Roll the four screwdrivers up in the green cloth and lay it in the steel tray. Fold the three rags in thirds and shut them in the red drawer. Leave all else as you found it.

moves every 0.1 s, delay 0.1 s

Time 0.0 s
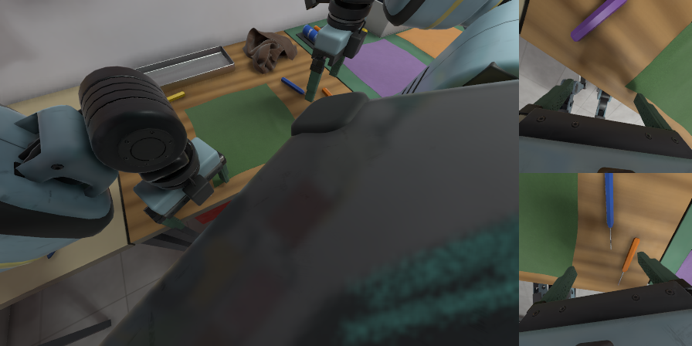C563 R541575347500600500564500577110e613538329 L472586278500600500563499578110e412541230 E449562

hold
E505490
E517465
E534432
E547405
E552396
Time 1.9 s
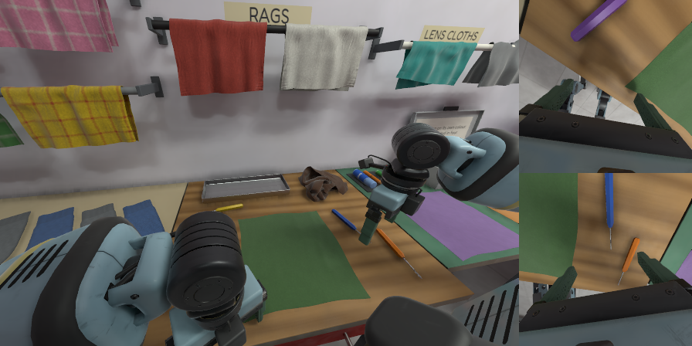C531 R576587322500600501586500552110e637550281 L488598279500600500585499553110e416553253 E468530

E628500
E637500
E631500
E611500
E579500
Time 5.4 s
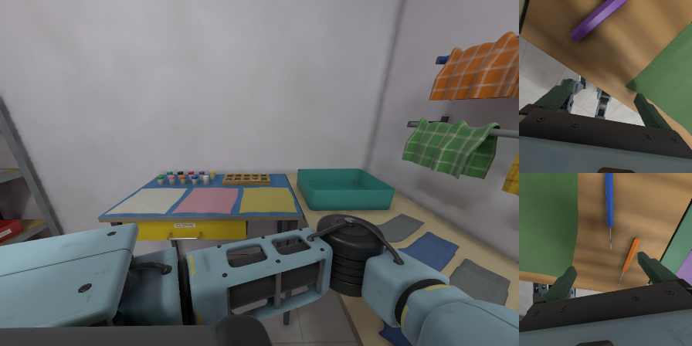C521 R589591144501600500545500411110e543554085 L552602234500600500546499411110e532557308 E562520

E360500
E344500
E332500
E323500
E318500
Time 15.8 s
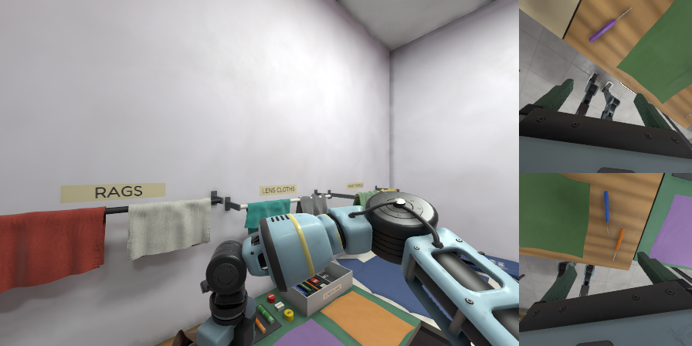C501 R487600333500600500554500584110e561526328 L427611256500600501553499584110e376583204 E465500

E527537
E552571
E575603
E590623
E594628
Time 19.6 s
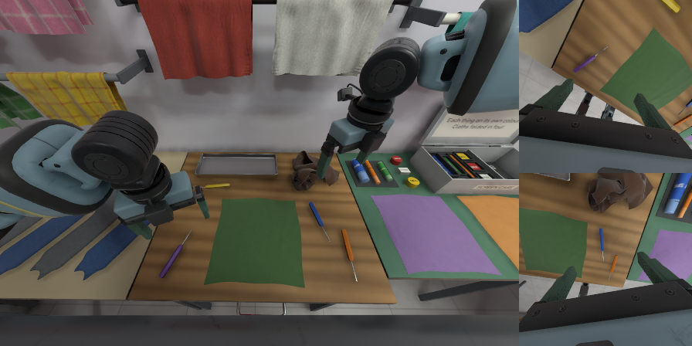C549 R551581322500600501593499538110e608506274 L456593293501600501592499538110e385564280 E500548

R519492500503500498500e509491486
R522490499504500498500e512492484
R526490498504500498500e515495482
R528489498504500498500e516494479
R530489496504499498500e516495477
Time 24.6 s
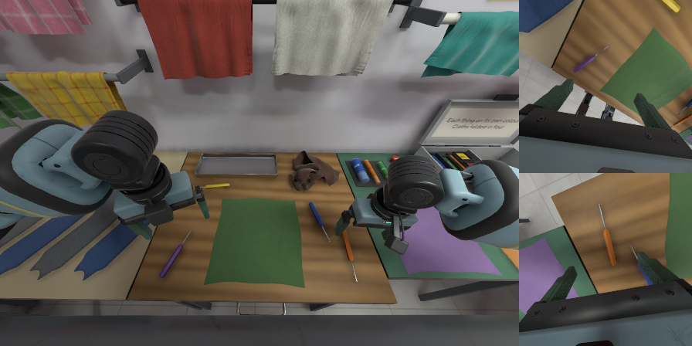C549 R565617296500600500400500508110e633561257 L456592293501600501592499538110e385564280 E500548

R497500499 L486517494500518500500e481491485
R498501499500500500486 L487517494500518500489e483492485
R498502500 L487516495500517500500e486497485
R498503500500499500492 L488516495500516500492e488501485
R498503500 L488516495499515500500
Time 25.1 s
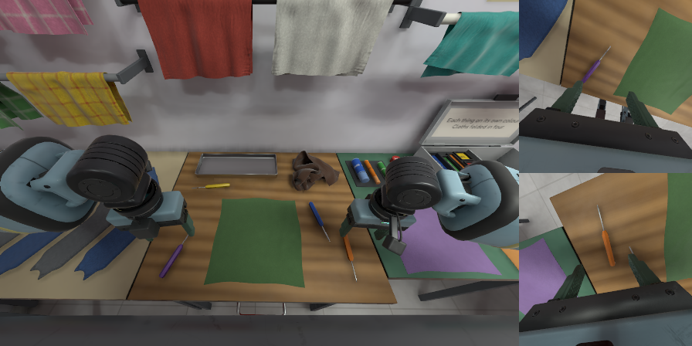C549 R564617295500600500400500508079e633562258 L450601291500600501600499508079e376561273 E500548

R498503500500500500493 L489515495499514500493
R498504500 L490516495500513500500
R499503500500500500494 L491516496500512500494
R499504499 L492515497500511500500
R499504499500499500496 L493514497500510500496
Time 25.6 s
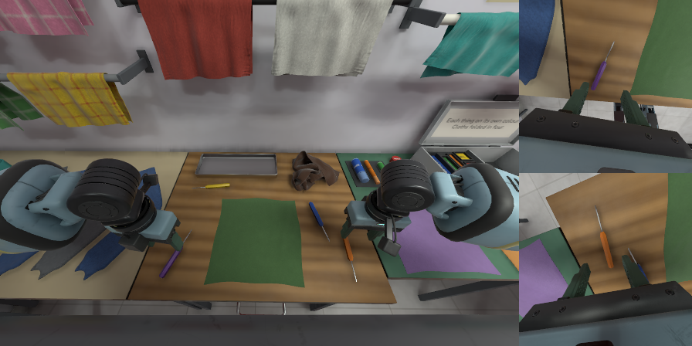C549 R563619295500600500400500508058e632563259 L444610288500600500598500483058e371563266 E500548

R499505500 L493514497500509500500
R499505500500500500497 L494514497500507500497
R499505500 L495514498500506500500
R500505500 L496514498500505500500
R500506500 L497514499500503500500
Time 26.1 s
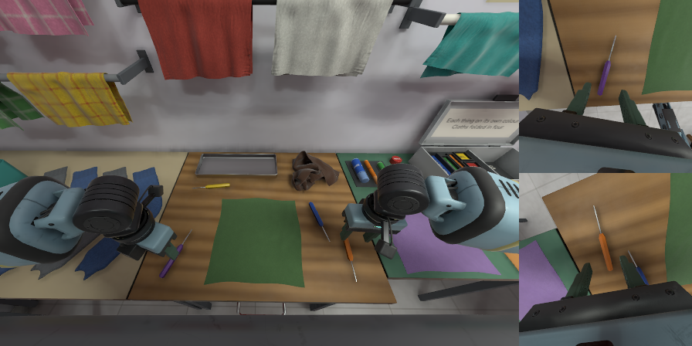C549 R563622295500600500400500507051e632564259 L441617287500600500595500467051e368565261 E500548

R500506500 L499513499500502500500
R500506500 L500513500
R500508500 L500513500
R500510500 L500513500
R500511500 L500512500
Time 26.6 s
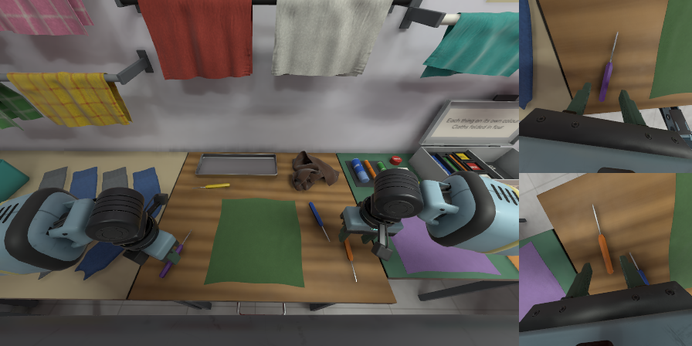C549 R562626295500600500400500507051e631566258 L440625287500600500593500464051e368568259 E500548

R500512500 L500512500
R500514500 L500512500
R500514500 L500512500
R500513500 L500511500
R500509500
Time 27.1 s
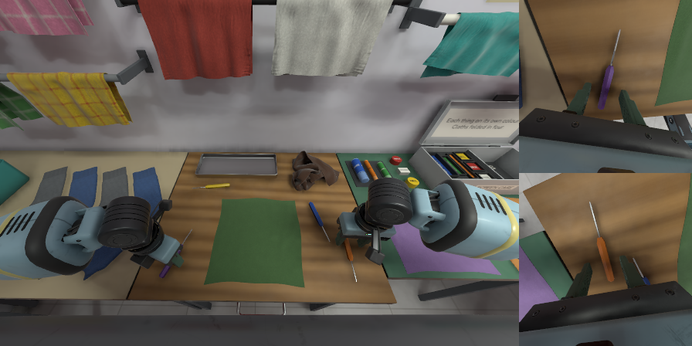C549 R562632295500600500400500507051e631568258 L440631287500600500593500464051e368570259 E500548

L500502500
L500500500
hold
hold
R500501500 L500502500
R500503500 L500503500
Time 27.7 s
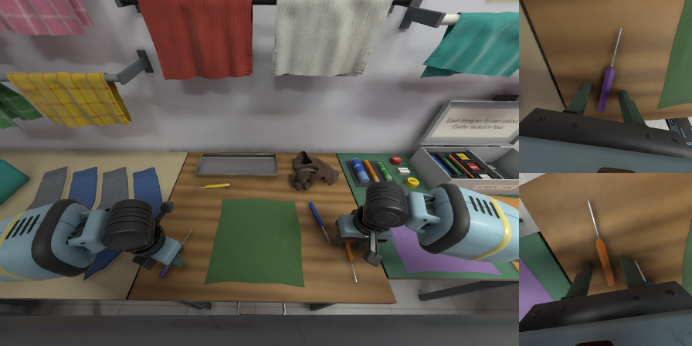C549 R562634295500600500400500507051e630569258 L440633287500600500593500464051e368571259 E500548

R500503500
L500501500
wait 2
R500502500 L501501500
L501502500
hold
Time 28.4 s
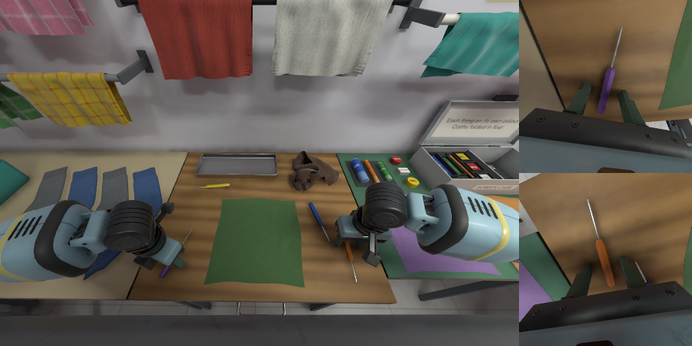C549 R562635295500600500400500507051e630570258 L440634287500600500593500464051e369572259 E500548

hold
R500500500500500500495 L500500500500500500495
R500499500 L500499500
L500499500500500500495
R500499500500500500495 L500499500500500500495
hold
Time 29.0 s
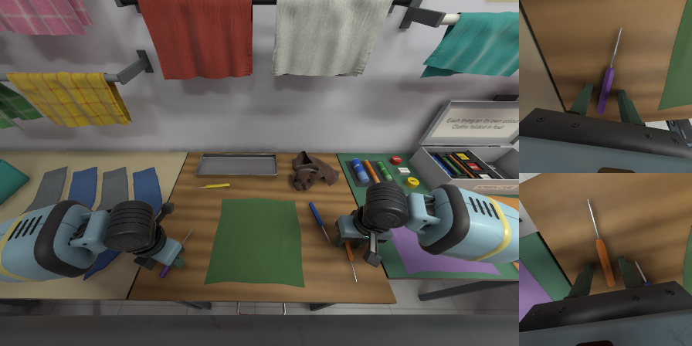C549 R562635295500600500400500507041e631569258 L440634287500600500593500464041e368572259 E500548

R500499500500500500495 L500500500500500500495
hold
R500500500500500500495 L500500500500500500495
hold
R500500500500500500495 L500500500500500500495
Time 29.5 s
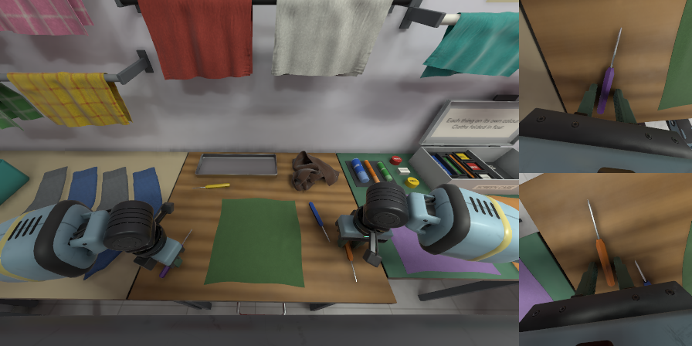C549 R562634295500600500400500507031e631569258 L440634287500600500593500464031e368572259 E500548

R500500500
R500500500500500500495 L500500500500500500495
hold
R500500500500500500495 L500500500500500500495
hold
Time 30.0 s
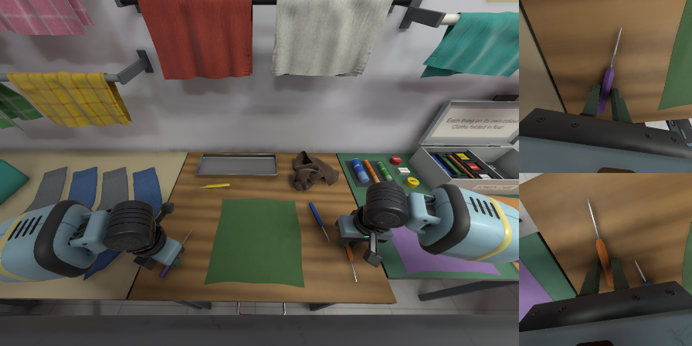C549 R562634295500600500400500507016e631569258 L440634287500600500593500464016e368572259 E500548

R500500500500500500495 L500500500500500500495
hold
hold
L500500500500500500496
R500500500500500500496 L500500500500500500496
R500500500500500500505 L500500500500500500505
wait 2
R500493500 L500493500
R500486500 L500486500
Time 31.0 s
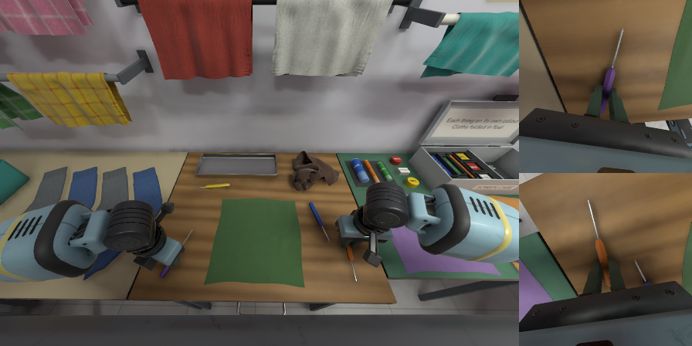C549 R562634295500600500400500507014e631569258 L440634287500600500593500464014e368572259 E500548

R500484500 L499483500e498490503
R500485500 L499485500
R500488500 L500488500
R500491500 L501492501
R499496500500501500500 L502496502500501500500
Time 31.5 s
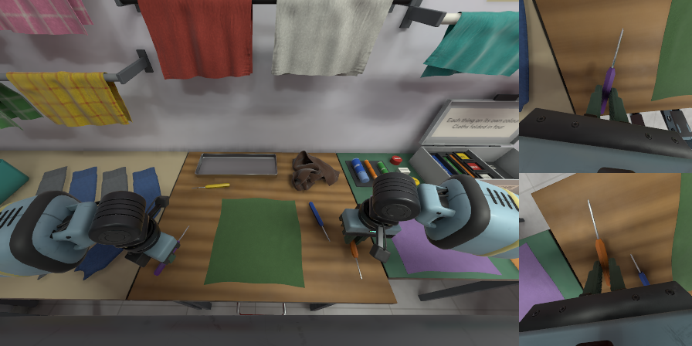C549 R562626295500600500400500507014e631566258 L440626287500600500593500464014e368568259 E500548

R498498501500502500500 L503499502500502500500
R497499502500503500500 L506500504500505500500
R496499503500505500500e496498506 L509501507500507500500
R495499504500507500500 L512500509500509500500
R493499505500508500500 L514500511500511500500
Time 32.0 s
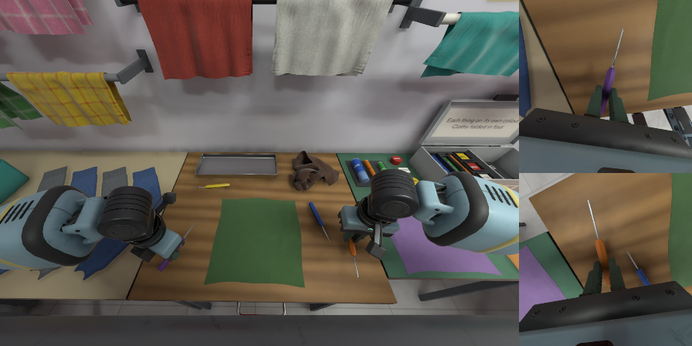C549 R561625296500600500401500514014e631566259 L443625289500600500590500457014e370568263 E500548

R492500506500509500500 L517500513500513500500
R491500507500511500500 L518500514500515500500
R490499507500512500500 L520500515500516500500
R490499507501513500500 L522501516500516500500
R489500508501514500500 L523501517500517500500
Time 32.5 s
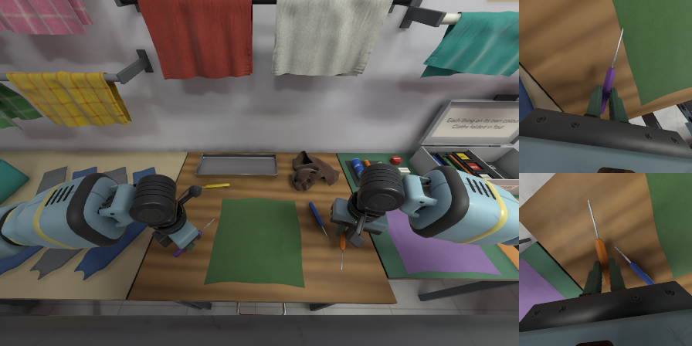C549 R556625299500600500405500532014e627568264 L453625296500600500576500435014e378571272 E500548

R488500508500514500500 L523500517500518500500
R488499508500515500500 L523500518500519500500
R487499509500516500500 L524500518500519499500
R487500509500516500500 L524501518500518499500e523497518
R487500509500516500500 L523500518501518500500
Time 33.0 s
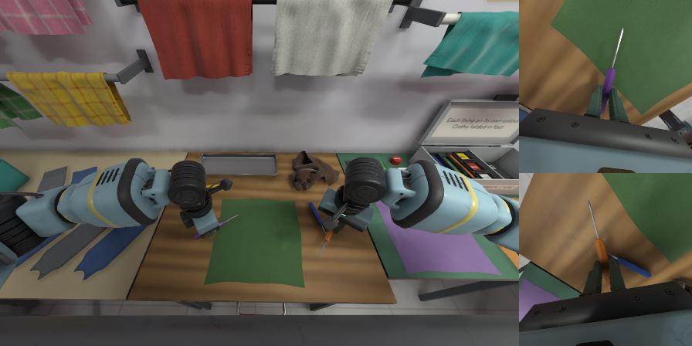C549 R550625304500600500418500558014e621570269 L466626305500600499549499413014e391572282 E500548

R487500509501517500500 L523500517501518500500
R487499508501517499500 L522500516500517500500
R487500508500517499500 L521501515500516500500
R486500508500517500500 L519501514500515499500
R487500507500516500500 L517501513500513499500
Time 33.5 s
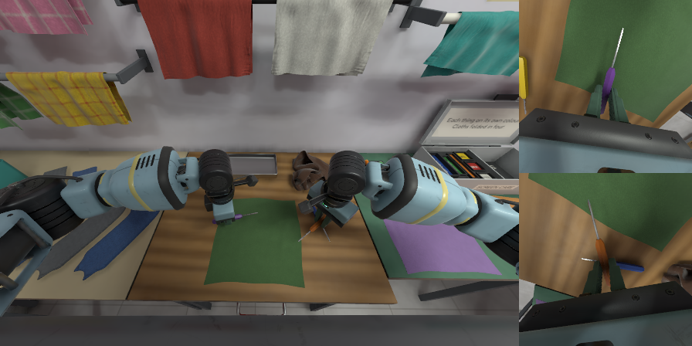C549 R543625308500600500440500580014e614573275 L478626314500600500519500402014e403571290 E500548

R488499506501516500500 L515500512501512500500
R489500506501515500500 L513500510501510500500
R489500506500515500500 L510501508500508500500
R489500505500514500500 L507501505500505500500
R490500504500513500500e492500505 L504501503500503500500
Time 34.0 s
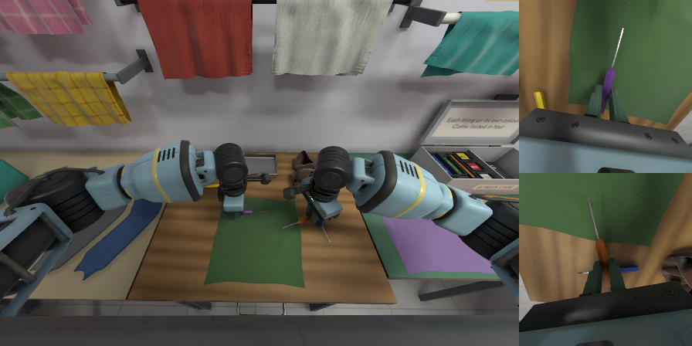C549 R536624312500600500466500594014e608576279 L485626319500600500500500400014e412570293 E500548

R492500503500513500500 L502503502
R492500503501513500500 L501505500500501500500
R492501502501512500500 L500509499
R492500502500512500500 L500511500
R492500502500511500500 L500512500
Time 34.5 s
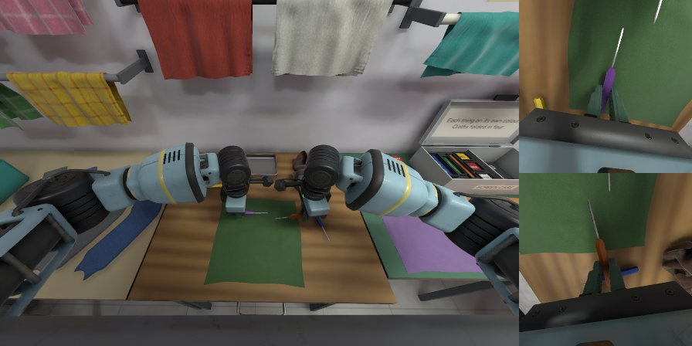C549 R532625313500600500489500599014e603577281 L485629320500600500498500400014e413571294 E500548

R493500501500511500500 L500511500
R496500500500507500500 L500507500
hold
R500500500
hold
L500500500500500500510
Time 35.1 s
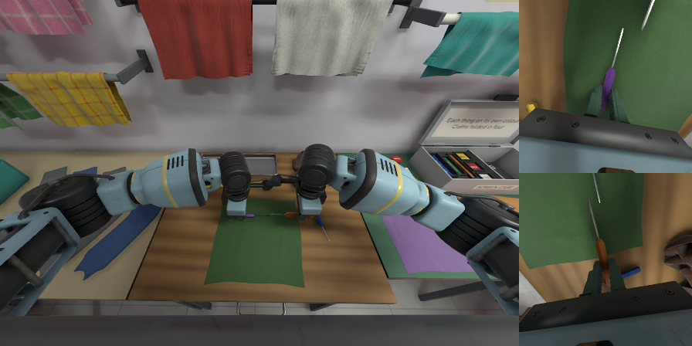C549 R530625314500600500502500600014e601578282 L485633320500600500498500400014e414573293 E500548

R498500500 L500500500500500500503
R496500500 L500500500500500500506
R494500501
R493500501 L500500500500500500517
R493500500 L500496500
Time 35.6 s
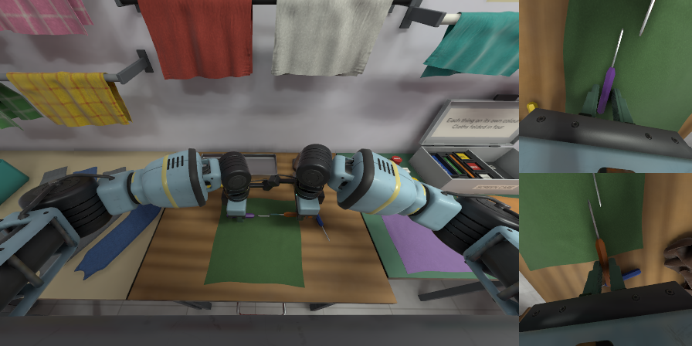C549 R528625314500600500502500600014e599579283 L485633320500600500498500400028e414573293 E500548

R492500500 L500491500500500500504
R491500500 L500485500
R490500500 L500482500
R490500500 L500483501
R490500500 L499488501
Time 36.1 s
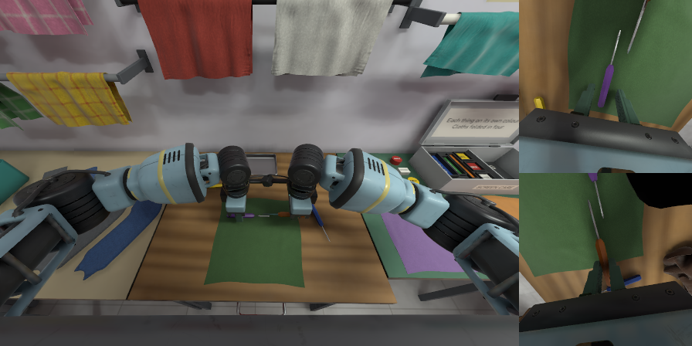C549 R523625314500600500502500600014e595579285 L485627320500600500498500400038e413571294 E500548

R489500500 L495494506500499500500e497493501
R488500501 L490498514500498500503
R488502501 L483500524500498500500
R488503501 L478501532500497500500
R488503501 L474500539500496500500
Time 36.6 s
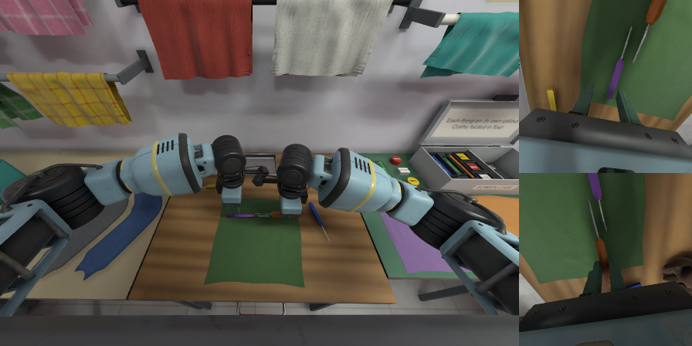C549 R517625314500600500502500600014e590580287 L481624326500600500500500400041e411568294 E500548

R488504501 L472500542500496500500
R490505502 L472500540500496500500
R491505501 L475500536500496500500
R494504501 L481500528500497500500
R496505501 L488500518501498500500
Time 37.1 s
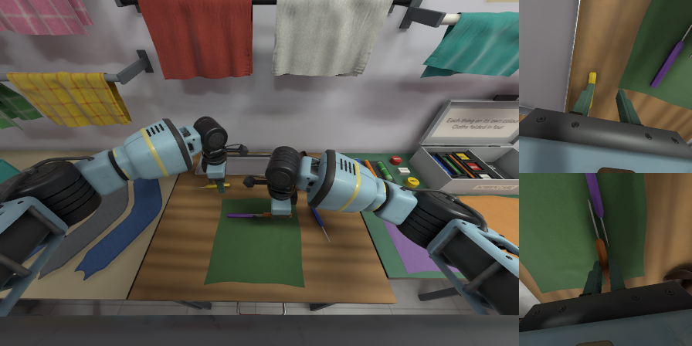C549 R512627315500600500502500600014e585581288 L468624347500600499507499400041e411566294 E500548

R498506500 L494502509
R499506500 L498504503
R500507500 L500507500
R501508500 L500509500
R501509500 L500510500
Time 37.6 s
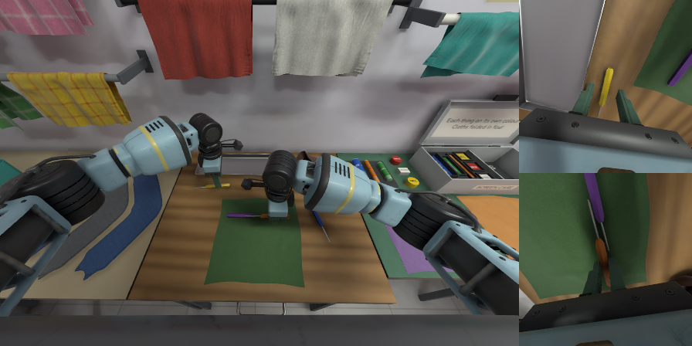C549 R510631315500600500502500600014e583582288 L464626352500600500509500400041e412566295 E500548

R500508500 L500510500e501501501
R500505500 L500507499
R500502500
hold
hold
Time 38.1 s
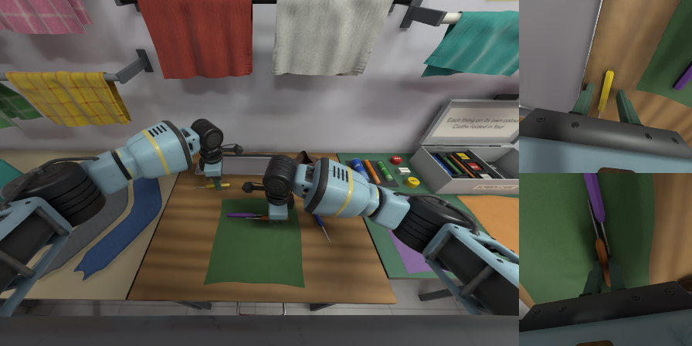C549 R511633315500600500502500600014e584584287 L464629351500600500509500400041e413567295 E500548

R500500500500500500509 L500504500
R500500500500500500510 L500508499500499500497
R500500500500500500508 L500509499
L501507499500500500497
R500500500500500500504 L501505499
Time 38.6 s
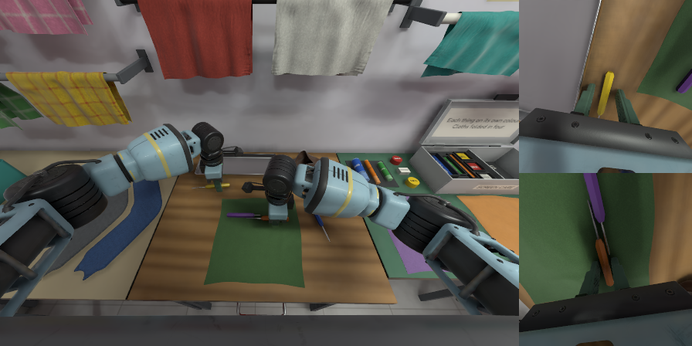C549 R511633315500600500502500600022e584584287 L464632351500600500510500401035e413568294 E500548

L500503500500500500495
R500497500
R500494500 L500500500500500500495
R500491500
R500489500500500500504 L500500500500500500495
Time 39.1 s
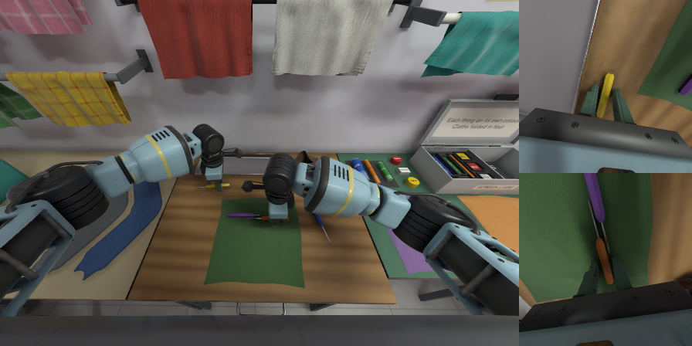C549 R511632315500600500502500600026e584583287 L464633351500600500510500400025e413569294 E500548

R500488500
R500489500500500500510 L500500500500500500495
R499489500e500492504
R500489500 L500500500500500500495
R500493500 L500500500
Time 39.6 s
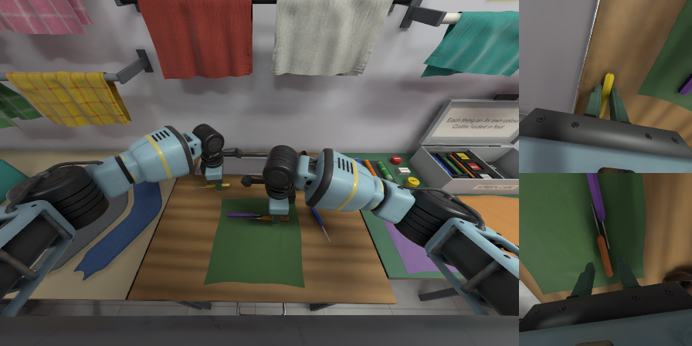C549 R510626315500600500502500600040e584580289 L464633351500600500510500400014e413569294 E500548

R500497500
hold
L500500500500500500496
R502501500500501500500 L500499500500500500505
R510501500500505500500 L500493500
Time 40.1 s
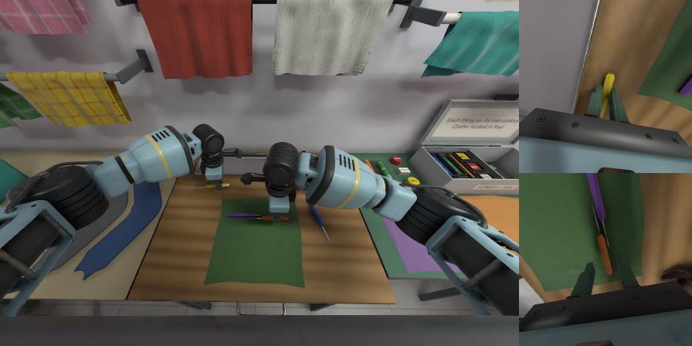C549 R511624315500600500502500600040e584579289 L464633351500600500510500401014e413569294 E500548

R519500500500508500500 L500487500
R524500499500510500500 L500484500
R523500499500511500500 L500485500
R520500500500512500500 L500488500
R519500500500512500500 L500492500
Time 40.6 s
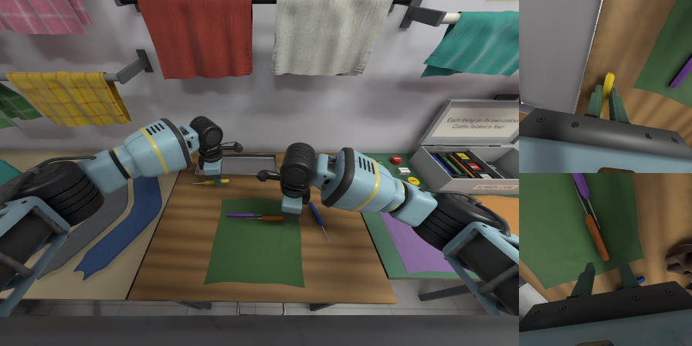C549 R521624315500600500519500598040e592580286 L464626351500600500510500400014e412566295 E500548

R517500500500512500500 L501496498
R515499501500513500500 L502498496
R515500502500514499500 L504499493
R515500503500515499500 L505499490
R515500504500515500500 L508499486
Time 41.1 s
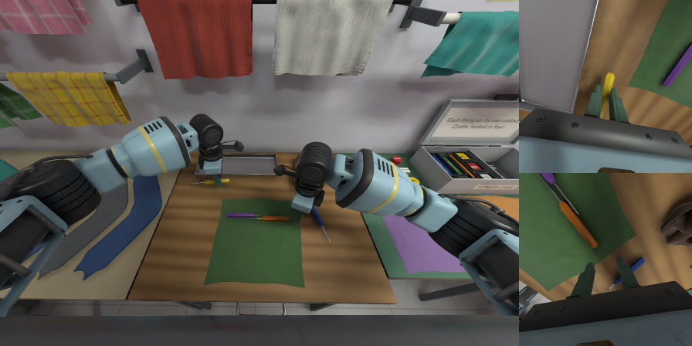C549 R530625315500600500542500591040e599581282 L466625349500600500510500400014e411565295 E500548

R514500504500516500500 L510499483500501500500
R514500504500516500500 L512499481
R514500505500516500500 L513499480499501500500
R513500505500516500500 L514499478499502500500e499499500
R512500506501516500500 L516499477
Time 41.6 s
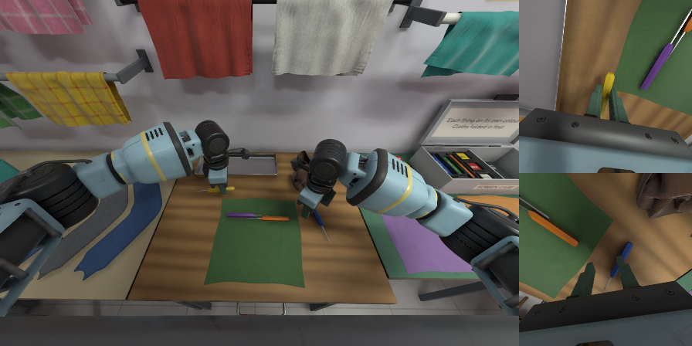C549 R537625318500600500567501574040e604581279 L471624339500600500508500400014e409567294 E500548

R511500506501516499500 L517499477500501500500
R510500505500516499500 L518500476500502500500
R509500505500515500500 L519500477
R508500505500514500500 L520499478500501500500
R507500504500513500500 L521499479500502500500
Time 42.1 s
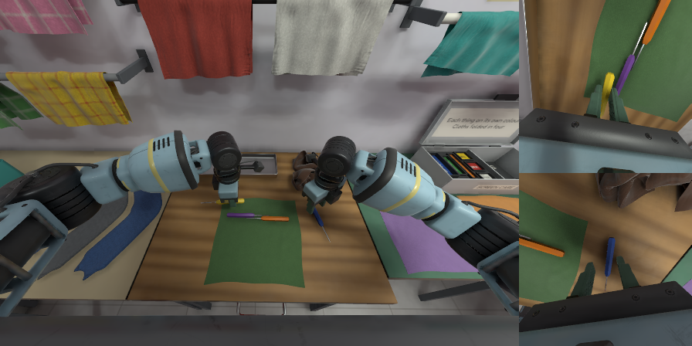C549 R543625321500600500586500552040e606582277 L481624326500600500506500400014e411568294 E500548

R505500503500512500500 L521500480
R503500502500511500500 L521500482499502500500
R502500501500510500500e502498500 L523500484
R501501501501508500500 L529501485500502500500
R501502501501508500500 L535502486e529501505
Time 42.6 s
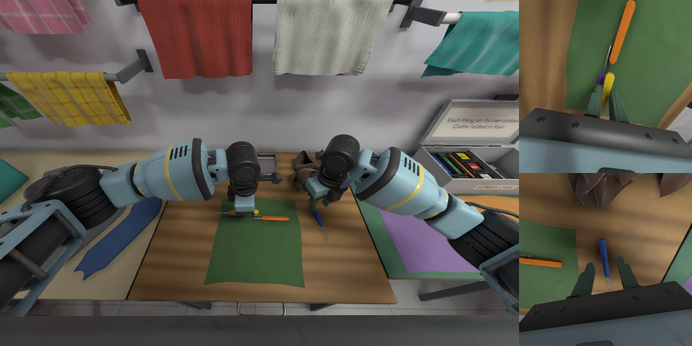C549 R545624322500600500595500533040e607582276 L493624316500600499502499400014e418570295 E500548

R500504500500508500500 L541503488500502500500e536501505
R500505500500507500500 L543504490500503499500e539501504
R500506500500505500500 L537506491e533504501
R500506500500503500500 L526505494501501500500
R500507499 L513507497
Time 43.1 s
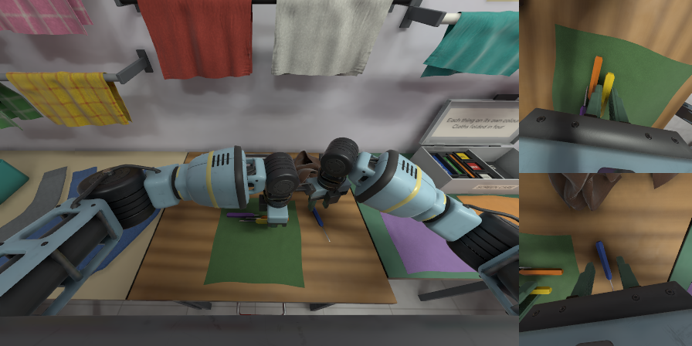C549 R545627322500600500598500521040e606583276 L513626310500600500499500400014e435571297 E500548

R500508499 L504508499
R500509500 L500508500
R499510500 L500509500
R500511500 L500510500
R500511500 L500510500
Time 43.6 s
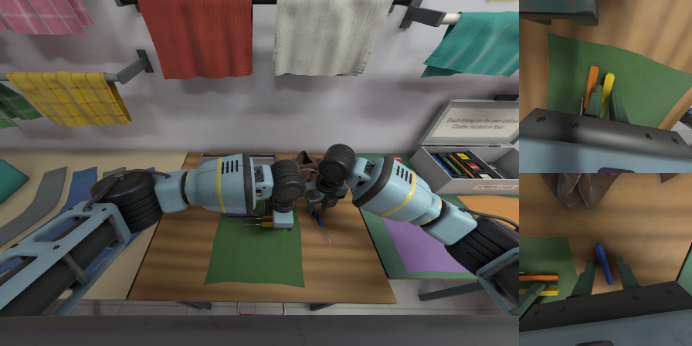C549 R545632322500600500598500521040e606586274 L515631310500600500498500400014e439574296 E500548

L500506500
R500502500
hold
hold
R500500500500500500495 L500500499500500500510
L500500499500500500507
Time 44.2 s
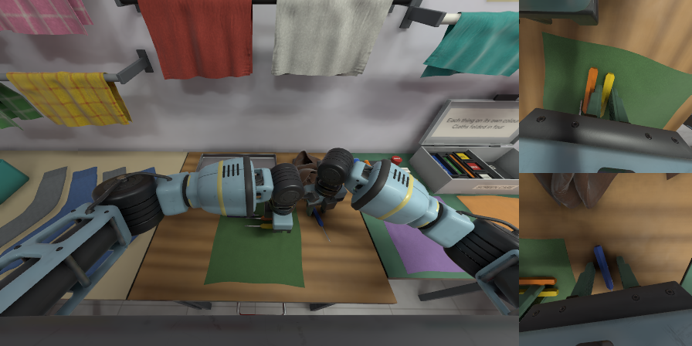C549 R545634322500600500598500521039e606586274 L515633310500600500498500400014e439575296 E500548

R500500500500500500495 L500500499
L500500499
R500500500500500500495
hold
R500499500500500500495
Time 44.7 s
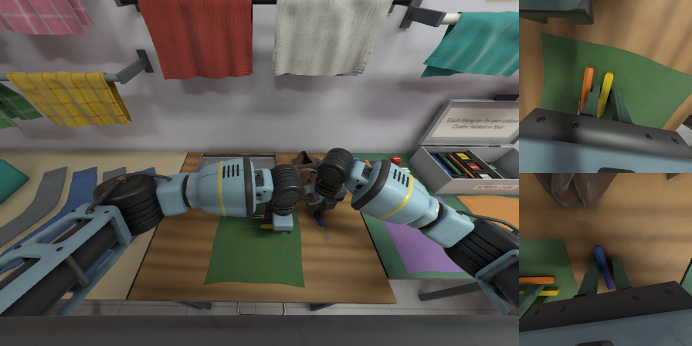C549 R545634322500600500598500521025e606586274 L515633309500600500498500400021e439575296 E500548

hold
R500500501500500500495
hold
R500500500500500500495
hold
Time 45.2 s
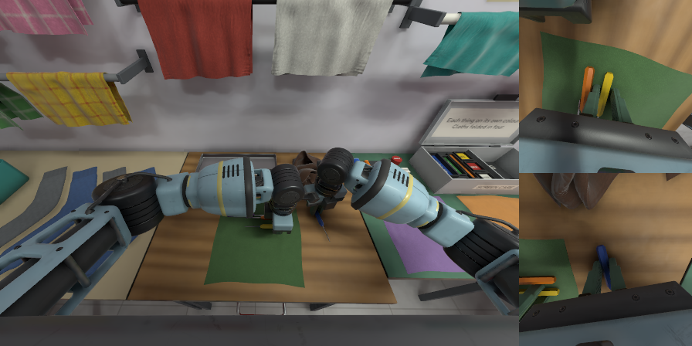C549 R545634322500600500598500521014e606586274 L515633309500600500498500400021e439575296 E500548

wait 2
R500500500500500500496 L500498500
R500500500500500500505 L500495500
L500492500
L500490500500500500509
L500486500
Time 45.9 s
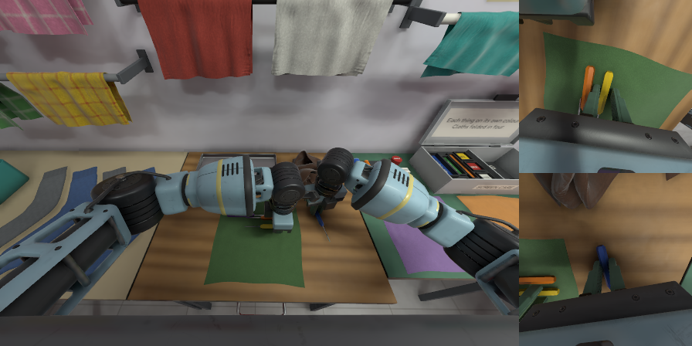C549 R545634322500600500598500521014e606586274 L515631309500600500498500400021e439574296 E500548

L500483500
L500488500
hold
hold
R499493500 L489498505
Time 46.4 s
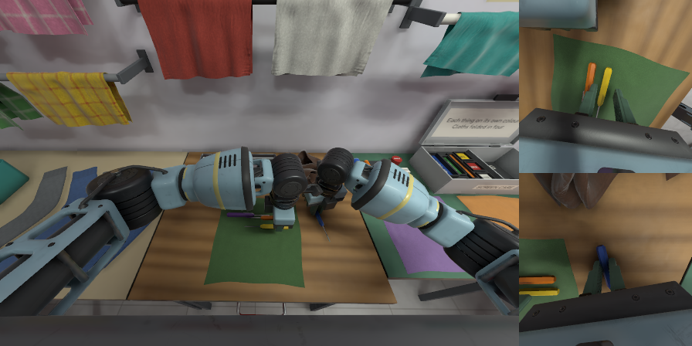C549 R545634322500600500598500521014e606586274 L515625309500600500498500400030e439571297 E500548

R499486500 L479496510
R499483500 L474495512
R500486500 L475496511
R500489500 L477496511
R500492500 L478498510e480494499
